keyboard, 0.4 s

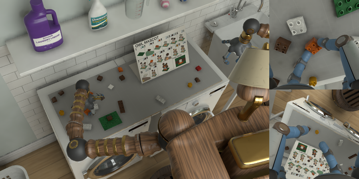R 654 1290 1089, 0 100 0, -97 0 -25, 44, tips 0 -32 179, 146 0 158, 0 32 179, -146 0 158. L -229 1639 920, 0 100 0, 77 0 -64, 29, tips 0 25 179, 146 0 157, 0 -24 180, -145 0 158. Base. Camera 1674, 4 83 56, 100 -5 0

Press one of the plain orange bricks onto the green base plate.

R> x1 L> r3 x19 thumb 0 -21 -15 index -9 0 6 middle 0 30 -21 ring 8 0 6
